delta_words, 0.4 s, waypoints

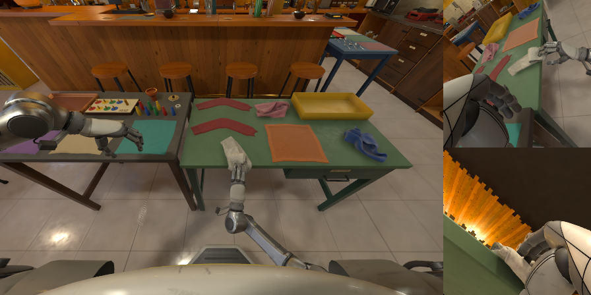R 73 638 382, 13 16 98, 2 -99 16, 58, tips 13 15 134, 25 90 135, 7 89 135, -11 88 132. L -341 416 331, 0 100 0, -87 0 -50, 69, tips 12 -8 134, 25 -94 135, 7 -93 135, -11 -94 131. Base. Head 0 50. Camera 1416, 0 77 64, 100 0 0

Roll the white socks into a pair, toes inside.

R up 4 away 1 tipaway 3 ccw 1 close 8t500503500i500497500m500496500r500496500 L right 0 open 1t500500500i500500500m500500500r500500500 B500500500
